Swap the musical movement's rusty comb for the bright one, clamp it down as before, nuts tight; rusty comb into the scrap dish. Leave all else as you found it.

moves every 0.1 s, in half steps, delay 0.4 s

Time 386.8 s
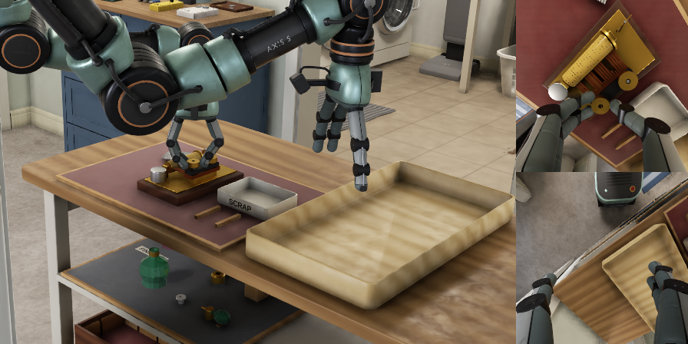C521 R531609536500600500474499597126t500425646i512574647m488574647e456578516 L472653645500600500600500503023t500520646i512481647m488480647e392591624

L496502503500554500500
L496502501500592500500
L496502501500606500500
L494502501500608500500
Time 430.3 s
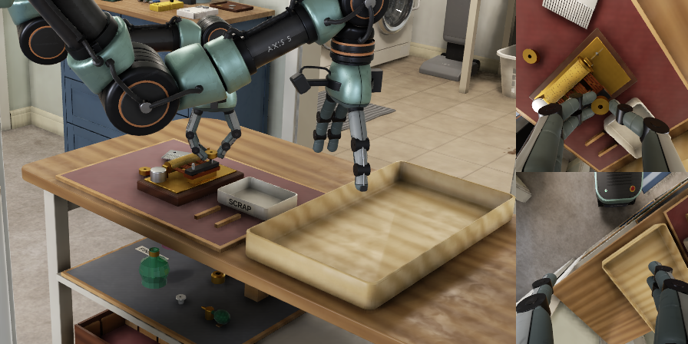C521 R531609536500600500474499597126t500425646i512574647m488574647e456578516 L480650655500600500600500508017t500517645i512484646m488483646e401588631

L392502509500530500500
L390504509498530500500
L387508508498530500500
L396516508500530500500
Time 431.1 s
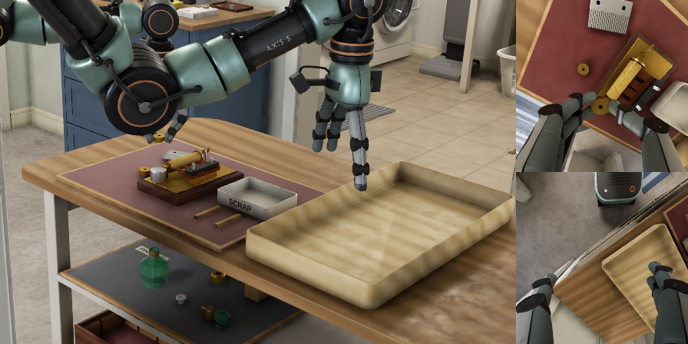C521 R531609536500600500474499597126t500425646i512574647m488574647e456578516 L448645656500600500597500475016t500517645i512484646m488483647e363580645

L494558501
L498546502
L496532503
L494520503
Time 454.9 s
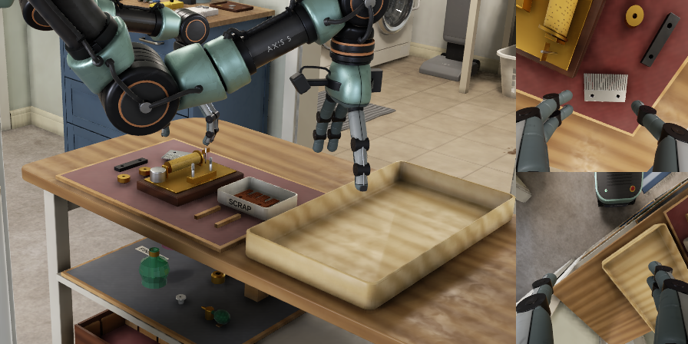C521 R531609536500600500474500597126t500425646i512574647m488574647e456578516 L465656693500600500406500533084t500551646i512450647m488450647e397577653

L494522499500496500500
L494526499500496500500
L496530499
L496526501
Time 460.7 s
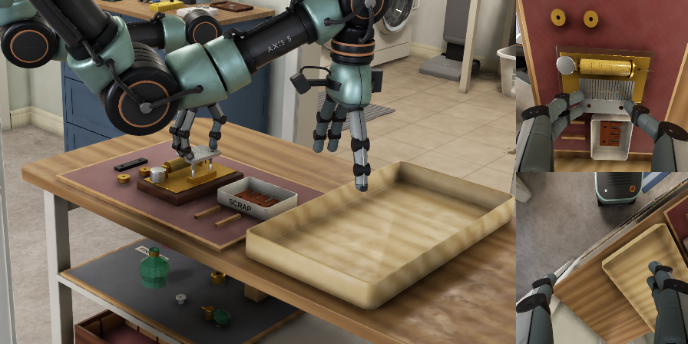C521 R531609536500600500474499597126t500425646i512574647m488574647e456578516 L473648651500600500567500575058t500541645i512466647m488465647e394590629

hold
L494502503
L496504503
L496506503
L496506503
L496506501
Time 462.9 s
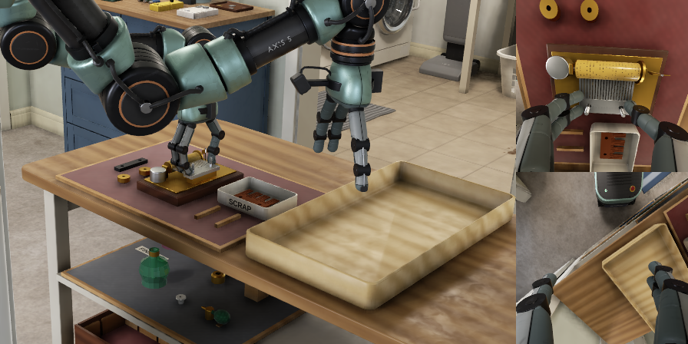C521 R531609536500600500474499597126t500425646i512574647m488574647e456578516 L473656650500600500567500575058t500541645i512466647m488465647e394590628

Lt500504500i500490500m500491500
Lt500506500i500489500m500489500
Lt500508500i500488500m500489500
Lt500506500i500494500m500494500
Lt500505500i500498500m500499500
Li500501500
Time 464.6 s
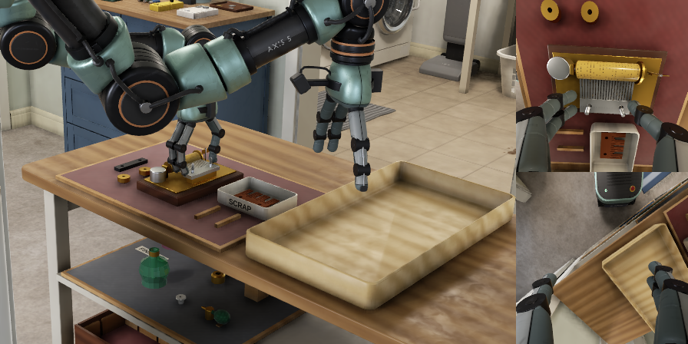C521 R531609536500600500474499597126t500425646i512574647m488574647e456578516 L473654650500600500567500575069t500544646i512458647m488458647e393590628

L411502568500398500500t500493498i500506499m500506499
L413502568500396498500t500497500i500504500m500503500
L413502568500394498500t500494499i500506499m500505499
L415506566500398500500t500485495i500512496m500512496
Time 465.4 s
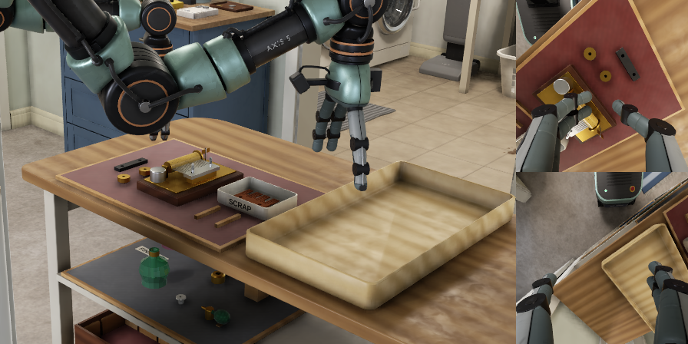C521 R531609536500600500474499597126t500425646i512574647m488574647e456578516 L447645670500600500463500593025t500521645i512479646m488479646e365573656

L494530503t500502501
L496514501
hold
L496502503
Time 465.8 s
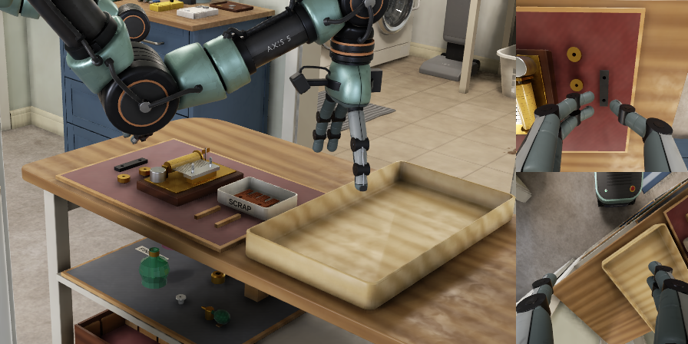C521 R531609536500600500474500597126t500425646i512574647m488574647e456578516 L437653678500600500426500568023t500520645i512480646m488481646e361570657

hold
hold
L496516501
L496532501
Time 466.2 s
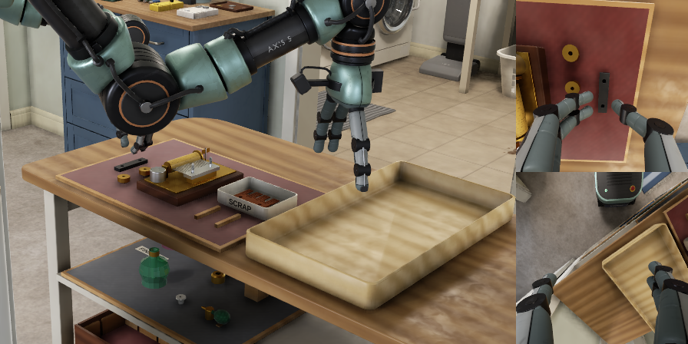C521 R531609536500600500474499597126t500425646i512574647m488574647e456578516 L436657678500600500425500566026t500522646i512479646m488480646e362573655

L496536501
L494534503
L494526503
L496518501
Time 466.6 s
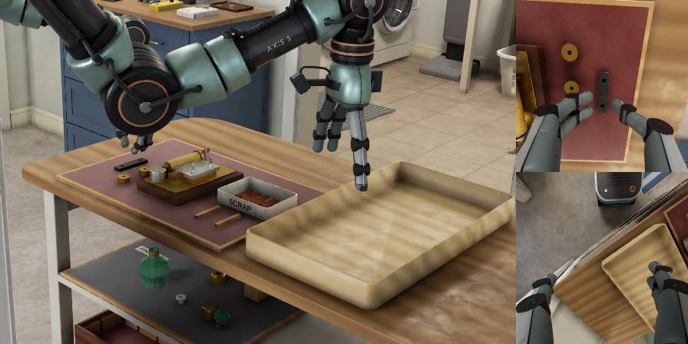C521 R531609536500600500474499597126t500425646i512574647m488574647e456578516 L436658678499600500425500566026t500522646i512479646m488480646e363574654

L496510501
hold
hold
Lt500495500i500504500m500504500
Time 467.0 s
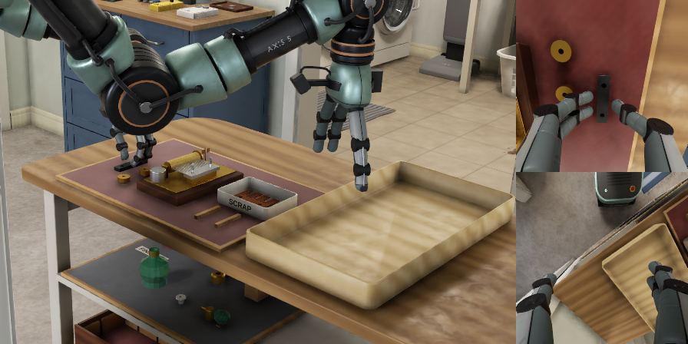C521 R531609536500600500474499597126t500425646i512574647m488574647e456578516 L436665678499600500425500566026t500522646i512479646m488480646e365577651

hold
Lt500495500i500505500m500505500
Lt500495500i500505500m500505500
Lt500495500i500504500m500504500
Lt500495500i500505500m500505500
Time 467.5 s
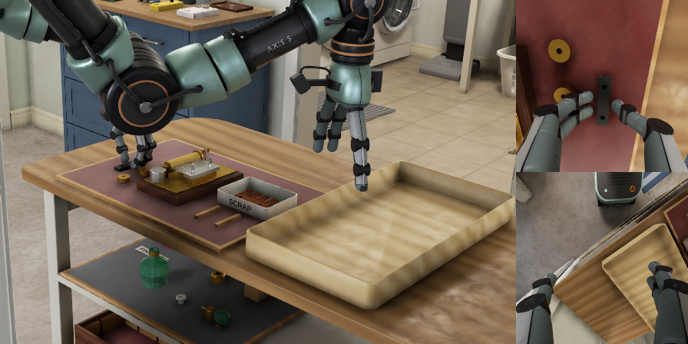C521 R531609536500600500474499597126t500425646i512574647m488574647e456578516 L436666678500600500425500566025t500522646i512480646m488480646e366578650

Lt500499500i500501500m500501500
Lt500494497i500504498m500504498
hold
L496502503t500492497i500505498m500505498
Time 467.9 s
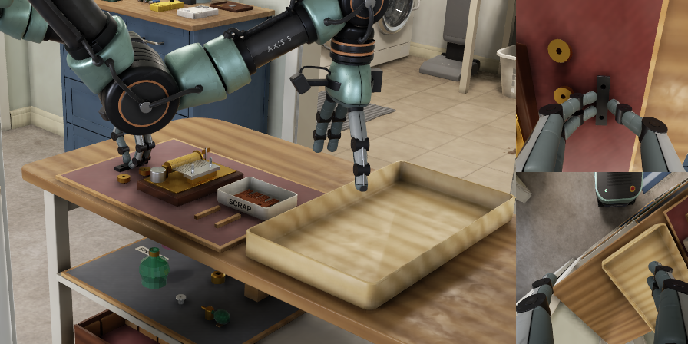C521 R531609536500600500474499597126t500425646i512574647m488574647e456578516 L436666678500600500425500566013t500516646i512486647m488486647e366578650

Li500504499
hold
Lm500503500
Lt500497499i500503499m500503499
Lt500496498m500504499
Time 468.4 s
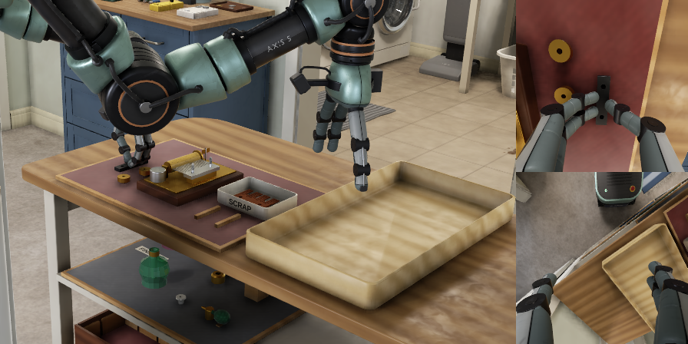C521 R531609536500600500474499597126t500425646i512574647m488574647e456578516 L436666678500600500425500566007t500512644i512488645m488488646e366577650

L496502503t500495498i500504499
L496496503t500494498m500504499
L496484503t500493497i500505498m500505498
L496470501m500506498
L500454498t500492496i500506497
L505434495t500491496i500507497m500507497
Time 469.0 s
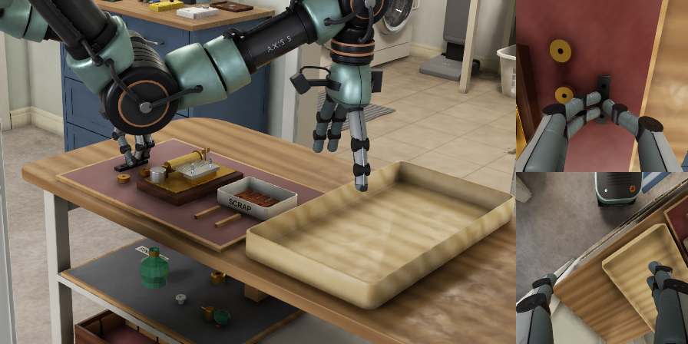C521 R531609536500600500474499597126t500425646i512574647m488574647e456578516 L436665678499600500425500566002t500509644i512490645m488490645e365577651

L521426484t500490495m500508497
L543432469i500508497
L566448452t500489494i500509496m500509496
L579474444500502500500t500488494
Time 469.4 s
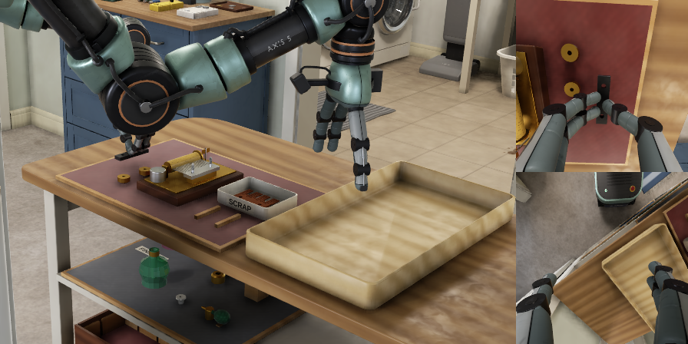C521 R531609536500600500474499597126t500425646i512574647m488574647e456578516 L437657677500600500425500566002t500509644i512490645m488490646e363574654

L587492436
L585500436t500486493i500511495m500511495
L583502437
L576504442t500485492i500512495m500512495
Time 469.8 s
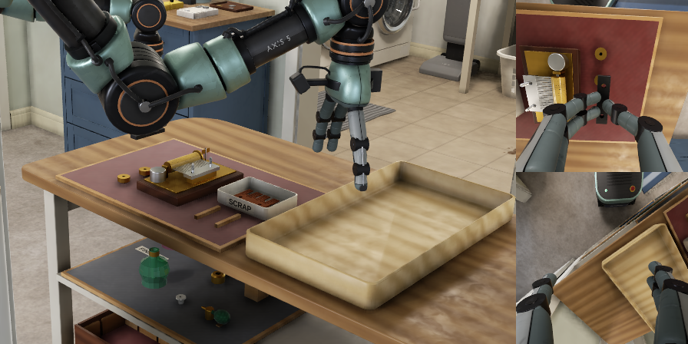C521 R531609536500600500474500597126t500425646i512574647m488574647e456578516 L449644669500600500425500567002t500509644i512490645m488490646e366574655

L557512456
L532526475t500483491i500513494m500513494
L509530494
L498518502t500482490i500514493m500514493
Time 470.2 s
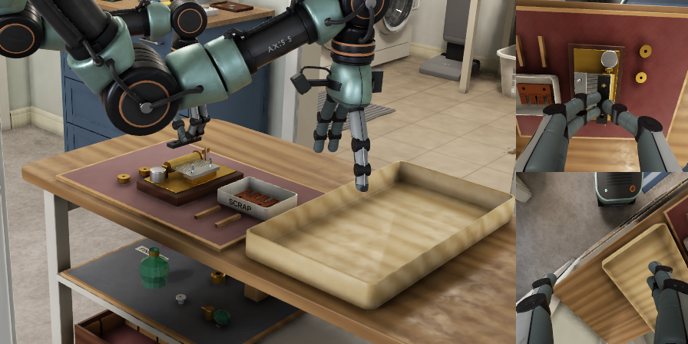C521 R531609536500600500474499597126t500425646i512574647m488574647e456578516 L470643654499600500426499567002t500509644i512490645m488490646e390588634

L494508503
Lt500480488i500515492m500516492
L496502503
Lt500479488i500517492m500517492
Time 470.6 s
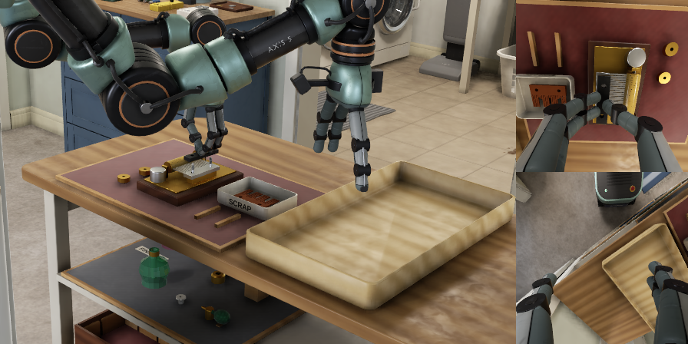C521 R531609536500600500474499597126t500425646i512574647m488574647e456578516 L475648650499600500426499567002t500509644i512490646m488490646e396589629

hold
hold
L498502502
L500502500500498500500
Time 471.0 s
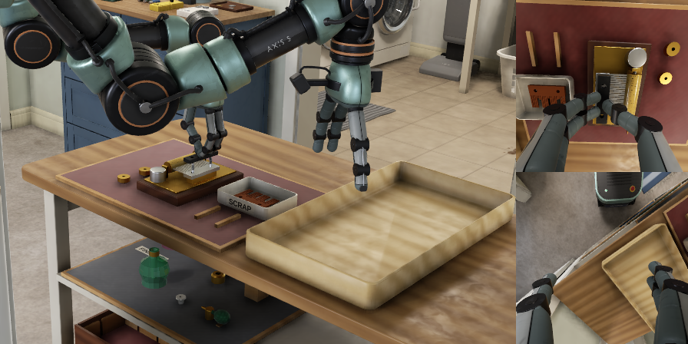C521 R531609536500600500474499597126t500425646i512574647m488574647e456578516 L475648650499600500426499567002t500509644i512490646m488490646e395590628

hold
hold
L496504503
L494506503
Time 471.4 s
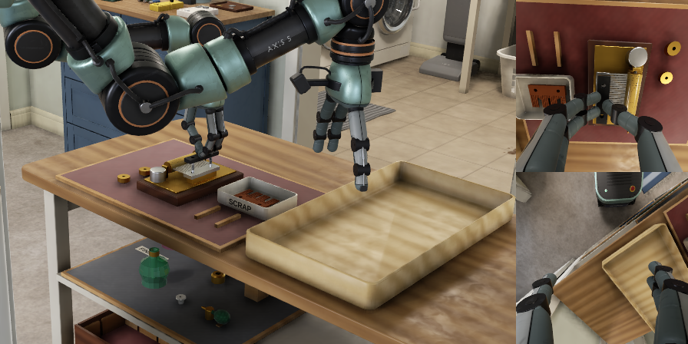C521 R531609536500600500474500597126t500425646i512574647m488574647e456578516 L475648650500600500426500567002t500509644i512490646m488490646e396590628

L494506503
L494508503
L496508503
L496508501
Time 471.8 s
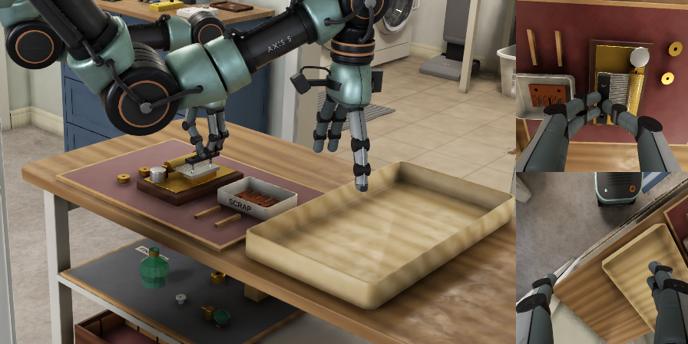C521 R531609536500600500474499597126t500425646i512574647m488574647e456578516 L476649650499600500425499567002t500509644i512490646m488490646e396590628

hold
hold
hold
L496508503
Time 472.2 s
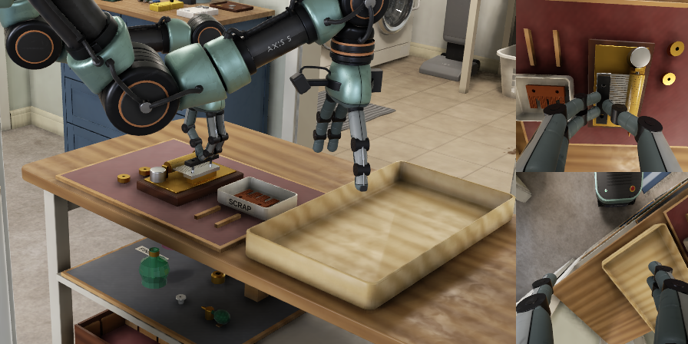C521 R531609536500600500474499597126t500425646i512574647m488574647e456578516 L476650650499600500425499567002t500509644i512490646m488490646e396590628

L496514503
L496516503
L496516503
L496514503
L496510503
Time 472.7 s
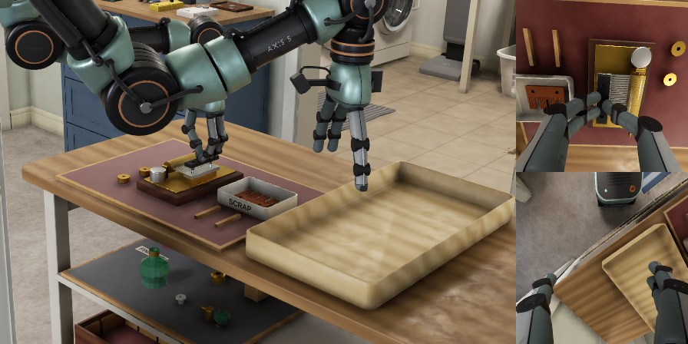C521 R531609536500600500474499597126t500425646i512574647m488574647e456578516 L475651650499600500425499567002t500509644i512490646m488490646e396590627

hold
hold
hold
L496504503t500482490i500514493m500514493
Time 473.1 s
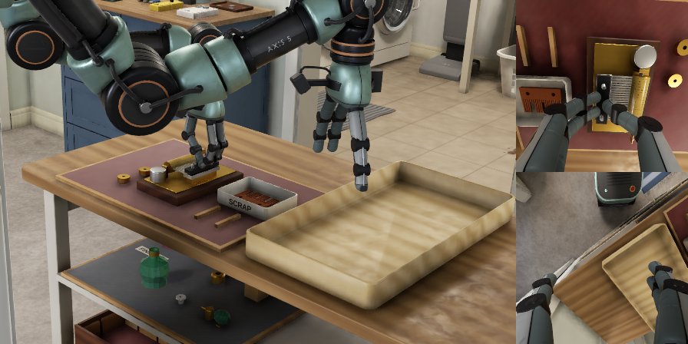C521 R531609536500600500474499597126t500425646i512574647m488574647e456578516 L475654650499600500425499567002t500509644i512490646m488490646e397590627

Lt500494496i500504497m500504497
Lt500508500i500493500m500493500
Lt500513501i500489501m500489501
Lt500515502i500487502m500487502
Lt500509502i500492501m500492501
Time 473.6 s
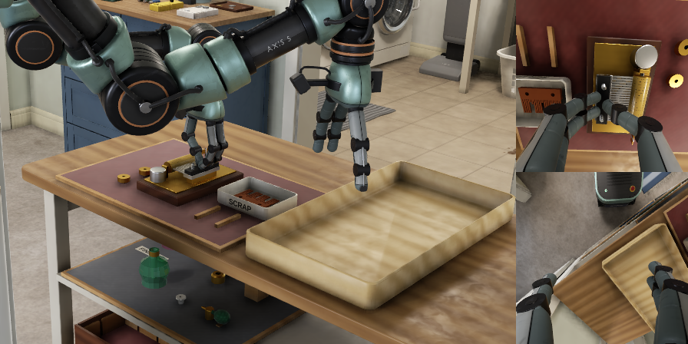C521 R531609536500600500474499597126t500425646i512574647m488574647e456578516 L475654650499600500425499567002t500509644i512490646m488490646e397590627

Lt500503501i500497501
L496502501
Lt500499500
hold
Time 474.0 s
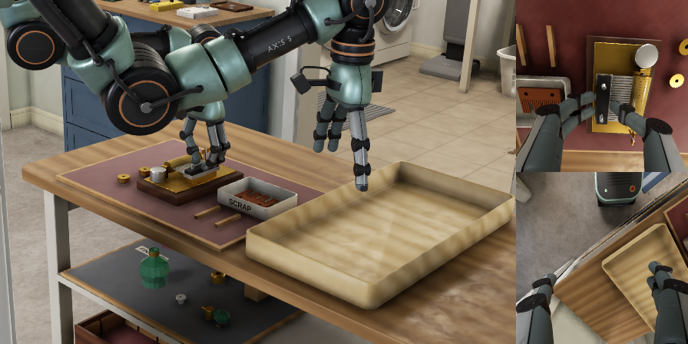C521 R531609536500600500474499597126t500425646i512574647m488574647e456578516 L476655650499600500425499567026t500522645i512479646m488479646e397590627

Lm500501500
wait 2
L496480501t500504500i500496500m500496500
L494462501500496498500
L481460506500480498500
L465466509500458500500
